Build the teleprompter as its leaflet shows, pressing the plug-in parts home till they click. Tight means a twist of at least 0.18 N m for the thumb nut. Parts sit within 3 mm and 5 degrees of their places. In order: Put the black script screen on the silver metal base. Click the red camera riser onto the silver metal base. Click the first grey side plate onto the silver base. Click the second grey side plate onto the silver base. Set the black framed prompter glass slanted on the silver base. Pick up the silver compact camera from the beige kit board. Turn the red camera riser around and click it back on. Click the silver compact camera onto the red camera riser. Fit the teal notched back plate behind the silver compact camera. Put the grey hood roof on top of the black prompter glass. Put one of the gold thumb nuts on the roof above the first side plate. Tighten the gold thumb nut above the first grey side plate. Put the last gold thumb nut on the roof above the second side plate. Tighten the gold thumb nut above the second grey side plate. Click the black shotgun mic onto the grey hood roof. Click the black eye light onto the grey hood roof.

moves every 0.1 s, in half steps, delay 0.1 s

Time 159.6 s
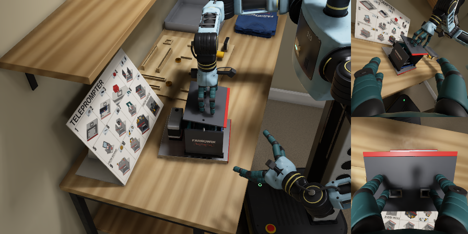C544 R516708480504600500484501401103t519440631i519560631m481551632r481448632e533659554 L545702413449520584566447553112t519566631i519434631m481434631r481566631e641655370

R502514497
hold
hold
R502500501
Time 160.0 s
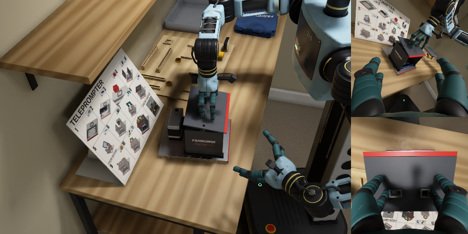C544 R516710477504600499484500401103t519440631i519560631m481551632r481448632e533661552 L545702413449520584566447553112t519566631i519434631m481434631r481566631e641655370

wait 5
R502498504
hold
hold
hold
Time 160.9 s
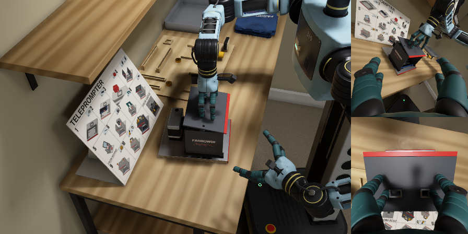C544 R516711477504600499484500401103t519440631i519560631m481551632r481448632e533661552 L545702413449520584566447553112t519566631i519434631m481434631r481566631e641655370

R500494503499498492500
R499492502496498482500
R497490500496500475500
R496492502496500475500
